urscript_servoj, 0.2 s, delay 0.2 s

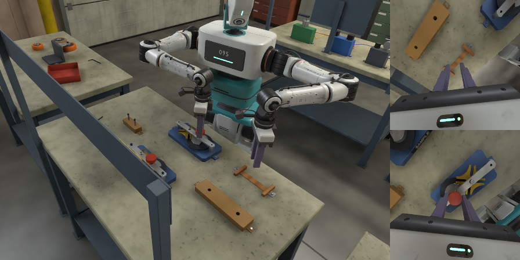R joints 94 5 -93 94 94 -87 -29, 386 51 86, 0 0 -100, -89 -46 0, 40. L joints 107 63 -103 102 98 -91 -14, 449 339 128, 0 0 -100, -80 -61 0, 32. Torso joints 373. Base. Camera 1233 588 862, -66 -44 -61, -58 82 3
servoj([1.6469, 0.0838, -1.6289, 1.6386, 1.6418, -1.5167, -0.5011]) # right
rq_move(175) # right
servoj([1.8747, 1.1022, -1.8034, 1.7853, 1.7112, -1.5809, -0.2521]) # left
rq_move(191) # left
set_torso([0.373])
set_base([0.000, 0.000, 0.0000])

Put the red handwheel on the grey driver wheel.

servoj([1.6454, 0.0837, -1.6303, 1.6392, 1.6400, -1.5153, -0.5004]) # right
rq_move(146) # right
rq_move(192) # left
set_base([0.000, 0.000, 0.0001])
